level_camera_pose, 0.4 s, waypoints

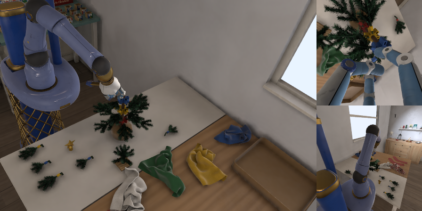R -95 882 967, 19 92 34, 51 -38 77, 23, tips 0 19 123, 17 9 147, -17 10 146. Base. Camera 1211, 9 68 72, 99 -13 0
R476721492519592534551462577023t500500500i500500500m500500500 B500500500

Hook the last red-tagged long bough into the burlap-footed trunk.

R471721499511596524589480540023
